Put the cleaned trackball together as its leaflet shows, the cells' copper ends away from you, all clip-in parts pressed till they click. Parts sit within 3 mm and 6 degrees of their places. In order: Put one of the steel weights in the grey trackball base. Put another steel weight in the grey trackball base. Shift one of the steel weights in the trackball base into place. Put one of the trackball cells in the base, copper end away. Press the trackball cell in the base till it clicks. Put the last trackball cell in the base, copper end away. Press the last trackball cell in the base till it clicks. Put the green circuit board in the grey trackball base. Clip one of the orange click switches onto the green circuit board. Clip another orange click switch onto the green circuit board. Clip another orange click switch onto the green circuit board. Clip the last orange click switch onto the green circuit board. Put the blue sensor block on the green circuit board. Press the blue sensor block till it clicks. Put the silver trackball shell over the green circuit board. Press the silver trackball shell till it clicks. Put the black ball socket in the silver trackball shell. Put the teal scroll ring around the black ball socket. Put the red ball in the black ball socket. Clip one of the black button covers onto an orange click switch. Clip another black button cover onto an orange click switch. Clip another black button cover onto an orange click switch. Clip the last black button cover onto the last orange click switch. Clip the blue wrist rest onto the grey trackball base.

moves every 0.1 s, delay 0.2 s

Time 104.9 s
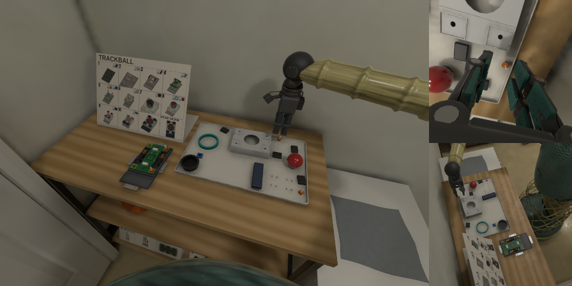C545 R561622397501600500530500595034e642559310

R505509501
R501505500
hold
hold
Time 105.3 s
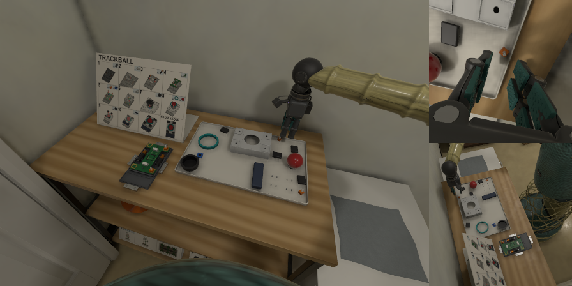C545 R568626398501600500530500595034e646562306

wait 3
R499500500
hold
R499500500
hold
hold
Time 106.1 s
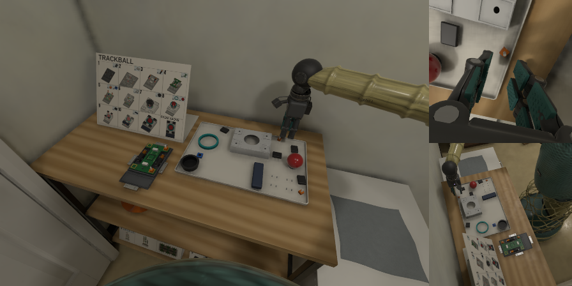C545 R568627398501600500530500595034e646562306

R500508500500500500481
R500516500
R500518500
R500514500
R500507500501500500500
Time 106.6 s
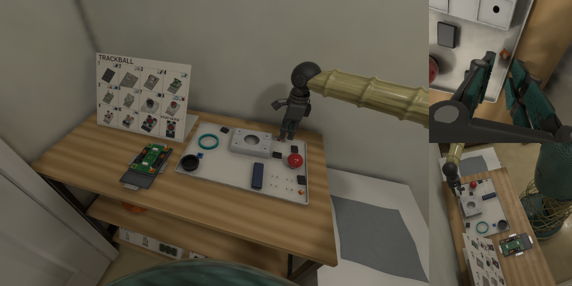C545 R568631398501600500530500595015e646564307

hold
hold
R500500500500500500485
hold
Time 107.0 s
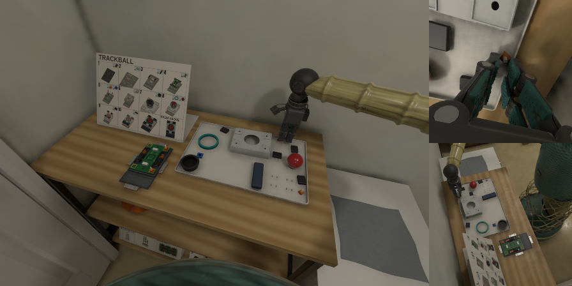C545 R568634398501600501530499595015e646565307

hold
hold
hold
hold
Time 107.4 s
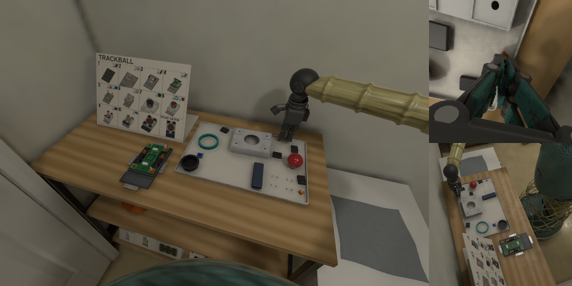C545 R568634398501600501530499595004e646565306

R499490500
R498480500e499494500
R490468499e496488502
R480464498e491484507
R466468498500499500500e483483515
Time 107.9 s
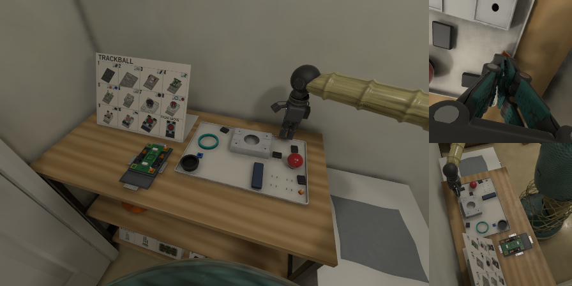C545 R568630398501600501530499595004e646563306

R453479498500497500500e477488521
R446492497499496500500e472493525
R444497497499495500500e470496526
R443499496500494500500e470498525
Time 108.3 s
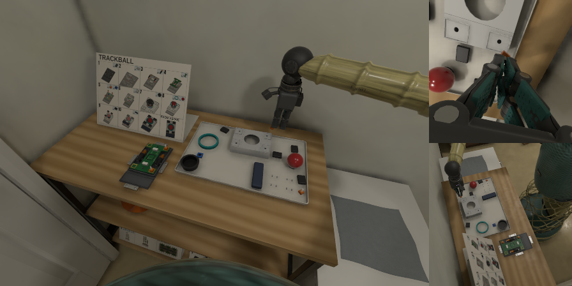C545 R552616397501600501528499596004e637556315

R443500496501494500500e469498524
R443500497500494500500e465498525
R444499497500495501500e464499524
R444500496500495501500e462499523
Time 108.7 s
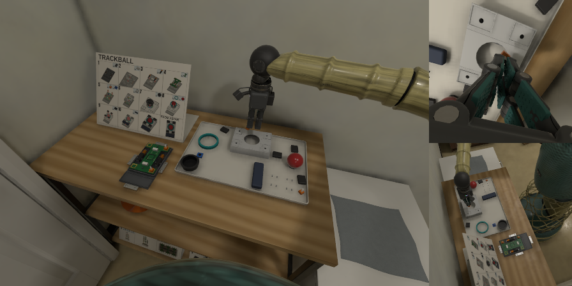C545 R527616395501600501519499598004e622555326

R444500496500494500500e462499521
R443500496500494500500e459500521
R443500497500494500500
R444500496500494500500
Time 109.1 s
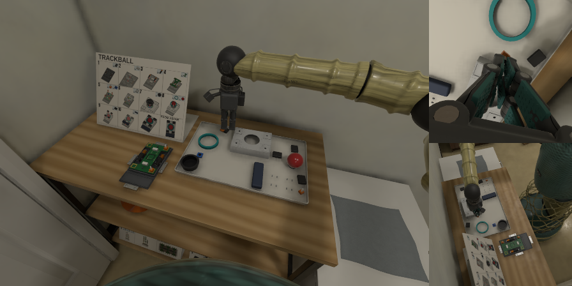C545 R506616394501600500512500599004e610555334

R444500496501494501500
R444500496501494501500
R444500496500494501500e454503513
R444499497500494500500e453504511
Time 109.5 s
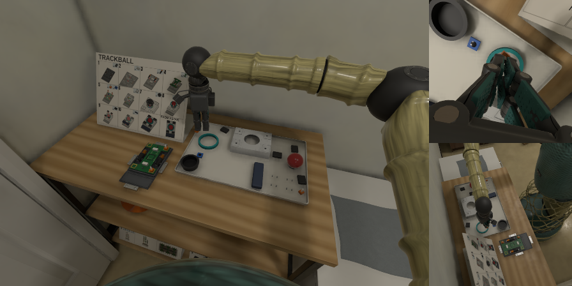C545 R482616393501600500503500600004e590554342

R443500496501495500500
R444503496501496500500
R447509496501496501500
R457518498
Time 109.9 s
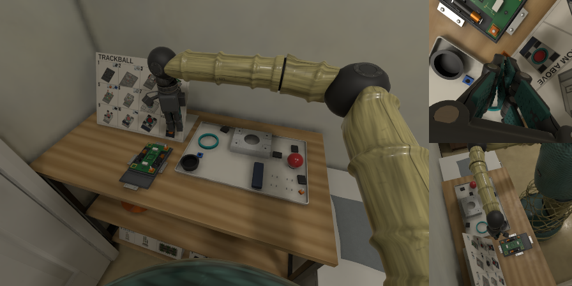C545 R457616392501600500495500600004e569555347

R470524499
R484522499500499500500
R494517499
R499509499
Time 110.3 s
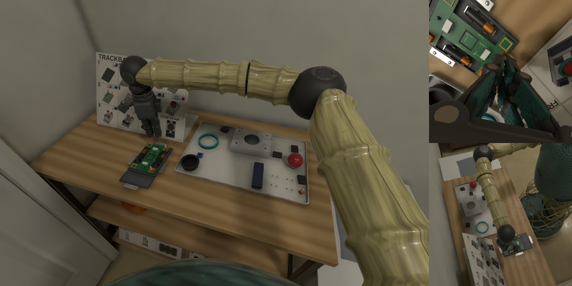C545 R439623391501600500491500600004e552558349

R501503500
hold
hold
hold
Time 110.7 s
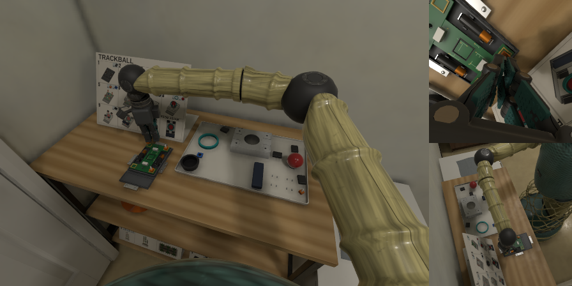C545 R437627391501600500490500600004e550561350

hold
hold
R501500500
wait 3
R500505499
R500511499
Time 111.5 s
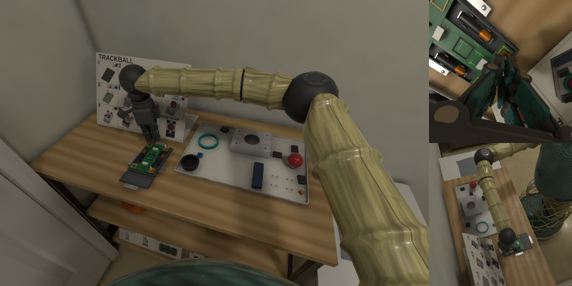C545 R437627391501600500490500600004e550561350

R500513500
R500512500
R500512500
R500515500500500500500
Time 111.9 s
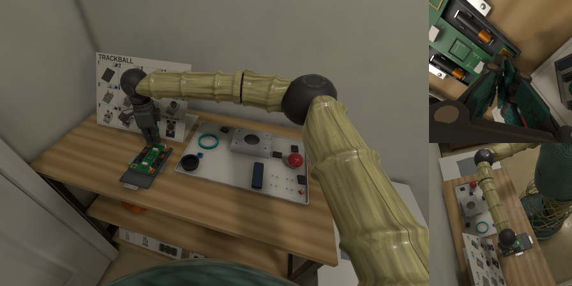C545 R437631391501600500490500600004e550563350

R500515500
hold
R500505500
R500500500
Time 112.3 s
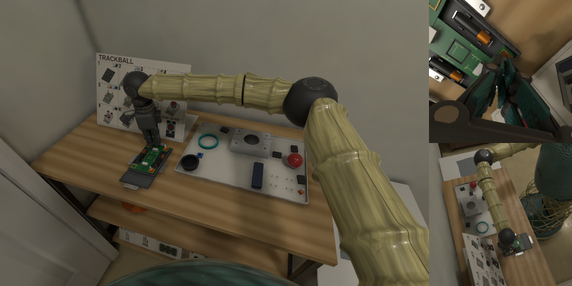C545 R437632391499600501490499600004e551564350

R500499500
hold
hold
hold
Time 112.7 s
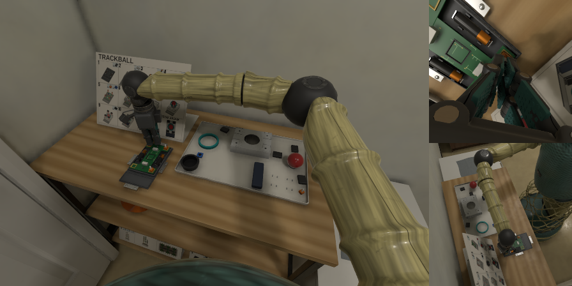C545 R437632391500600500490500600004e551563350

R500499500500500500510
R500499500500500500507
hold
hold
R501496500
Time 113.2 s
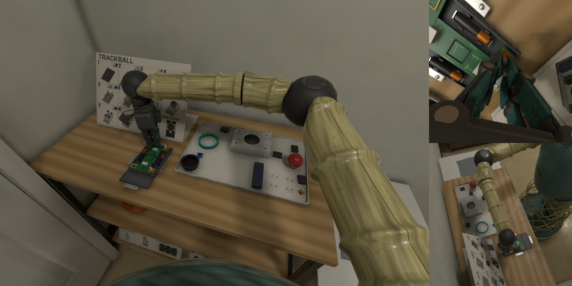C545 R437632391500600500490500600013e550563350

R502488499
R508478497
R518471493
R530473488500501499521
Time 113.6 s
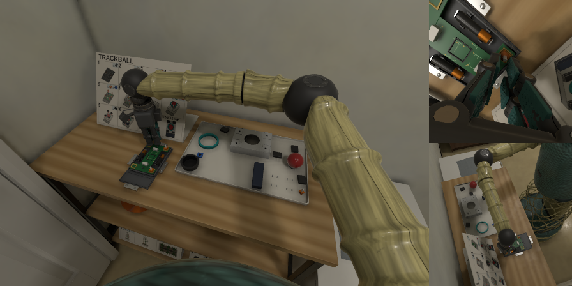C545 R438629390500600500490500600013e552560349

R541482484500501498500
R548491481500501497500
R551497480499501497500
R551499480499502496500e544495491
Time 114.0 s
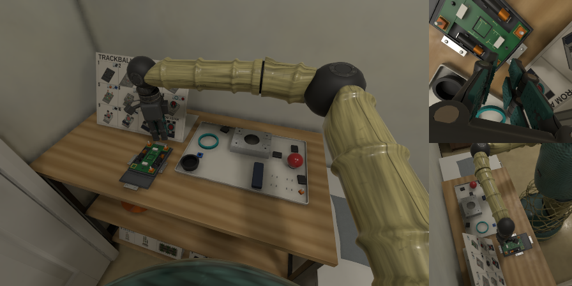C545 R449619386501600501491499600029e563554348

R551500481499502496500
R551501480499502495500
R551501480499502495500
R550500480500502495500
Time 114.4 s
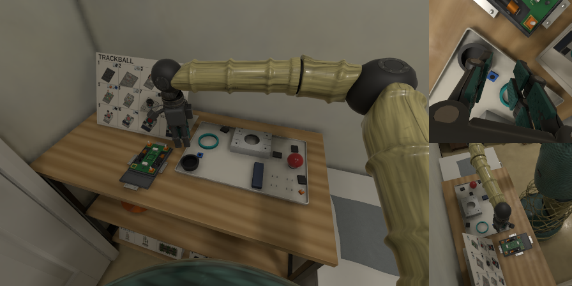C545 R471618377506600501493499600034e583551343

R550500480500502496500e542495482
R550501480499502496500e542498481
R551501480499502495500e540497480
R551500480499502495500
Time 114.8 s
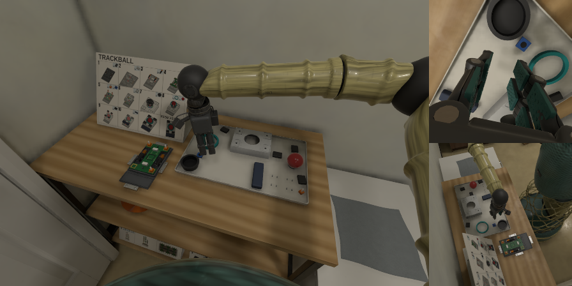C545 R495618367512599502496499600034e606547334

R550500480499502496500
R551500480499502496500
R551500481499502495500e538497472
R550500481500502495500e537499471
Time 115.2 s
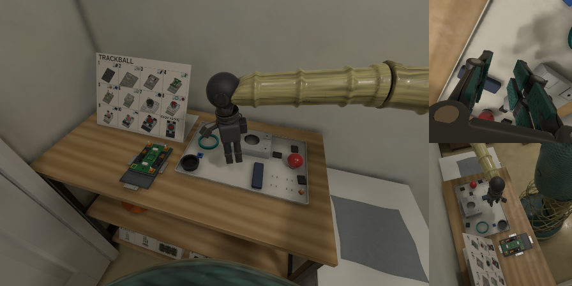C545 R517619359518598501499499600034e623545323

R550500480500502495500e537500469
R551500480499502495500
R551501480499502496500
R550501480500502496500
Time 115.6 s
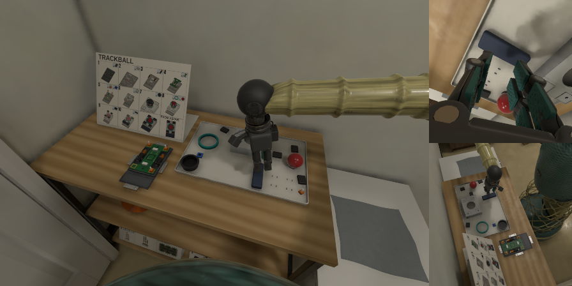C545 R535618351523597501501499600034e635545313

R550502480500501496500e534504460
R546505482499501497500e531508462
R539510485499501498500e526510467
R527513490e518510477
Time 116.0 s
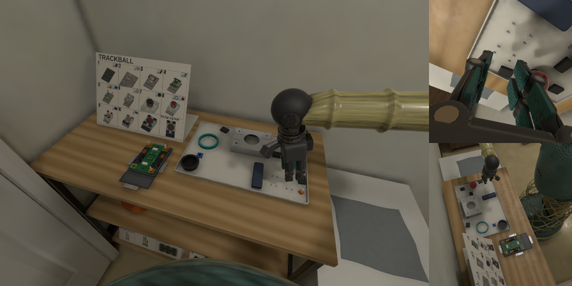C545 R560619341529596500504499600034e654546292

R514513494
R505510498
hold
hold
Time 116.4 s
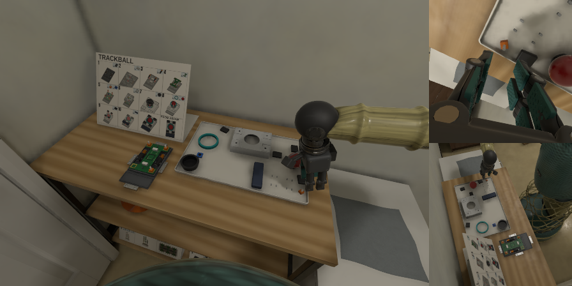C545 R569624337530595499504499600034e659549285

hold
hold
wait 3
R499509500500500500481
R499517499
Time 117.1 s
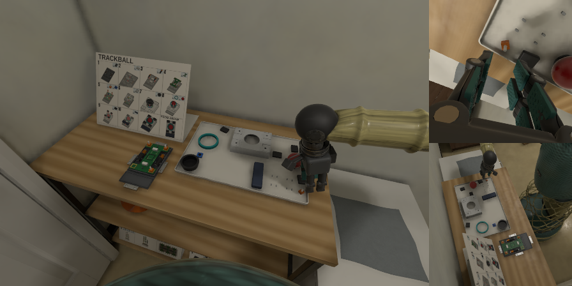C545 R569625337530595499504499600034e659549285

R499518499
R500514499
R500508500
hold
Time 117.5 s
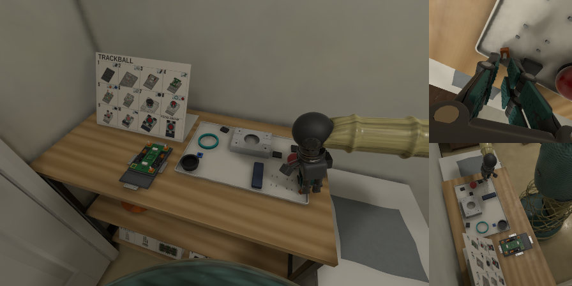C545 R569631337530595499504499600015e659552287

hold
R499499499500500500485
hold
R500500500
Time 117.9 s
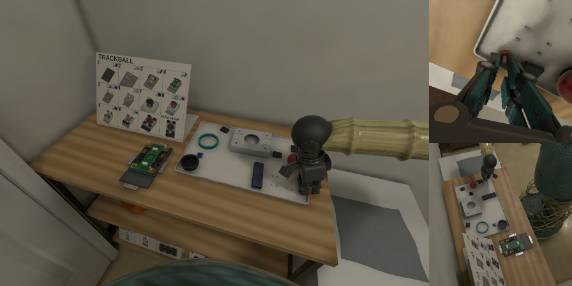C545 R569632337530595499504499600015e659552287

hold
hold
hold
R498491500
R496481501
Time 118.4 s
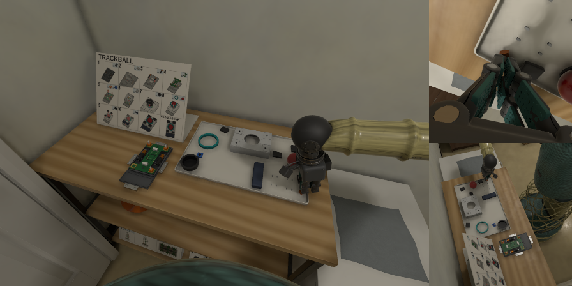C545 R569632337530595499504499600004e659552287

R486472503
R474470505500499500500
R460477508500496499500
R450487510500494500500e464488544
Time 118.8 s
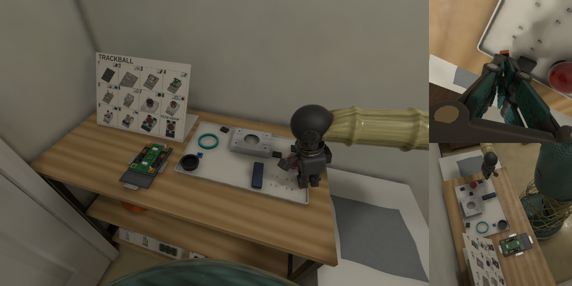C545 R565623338530595500504499600004e657548288

R445494511500492500500e459493548
R445499511500490500500e458496545
R446502510500489501500
R445500511500488501500
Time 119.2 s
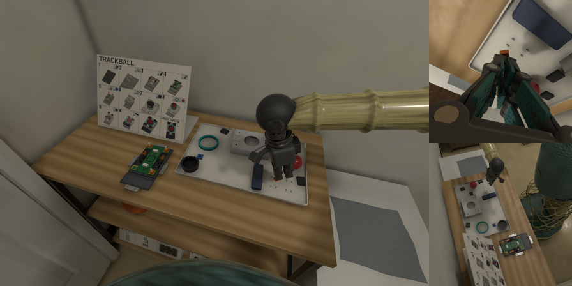C545 R542620343531595503492500600004e638543310

R446500511500488501500e453498535
R446500510500488500500e453501533
R445500510500488501500e452500530
R446500511500488501500e451501527
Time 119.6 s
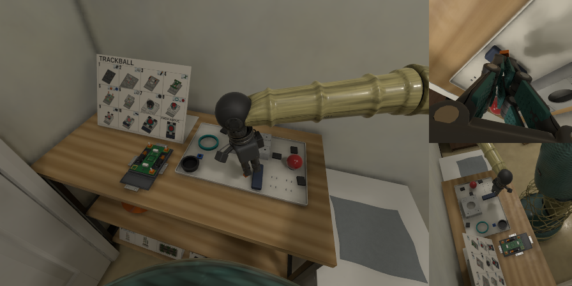C545 R521620347530595507477500597004e623541322

R446500511501488501500e452501524
R445501511501488501500e451502522
R446500511500488500500e451503520
R446500511500488500500
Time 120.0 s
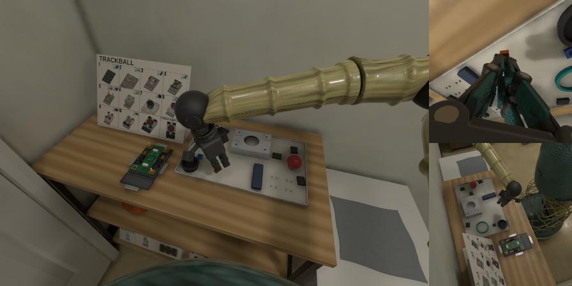C545 R495620352528595513459500591004e597541337

R446500511501488501500
R446500511501488501500
R446500511501488501500e452504510
R445500511500488501500e453507509
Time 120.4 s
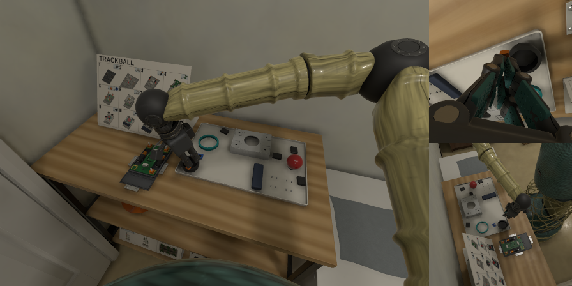C545 R471620357526595517443501582004e575542343

R445500511500488501500e452507507
R446500511501489500500e453504504
R446501511501490500500e452505502
R448503511501492501500e454508501
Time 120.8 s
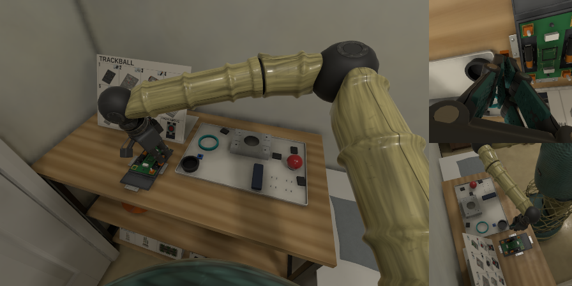C545 R451620361523595520432501573004e559544346

R455510510501494501500
R465515508
R480516505
R492513503
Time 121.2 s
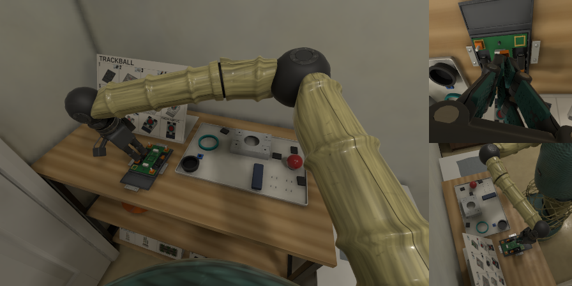C545 R428624366521595522424501566004e535548347

R499508501
hold
hold
hold
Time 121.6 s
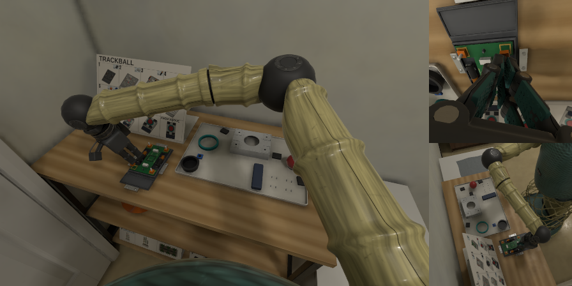C545 R426628366520595523424500565004e533550347

hold
hold
hold
R501500500
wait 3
R500506500500503500500
